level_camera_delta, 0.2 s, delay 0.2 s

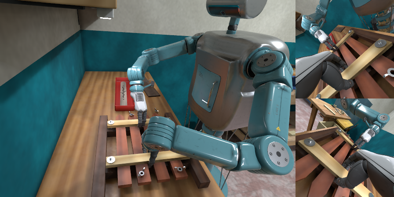R 2 454 613, 0 100 0, 20 0 -98, 35, tips 15 21 124, 20 71 125, 4 72 126. L 42 454 409, -1 100 0, 20 0 -98, 35, tips 15 -20 124, 21 -70 125, 3 -71 126. Base. Camera 520, 4 47 88, 100 -8 0

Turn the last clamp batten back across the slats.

R500500500500500500509t500495500i500505500m500505500 L500500500500500500510t500503500i500494500m501492500 B500500500
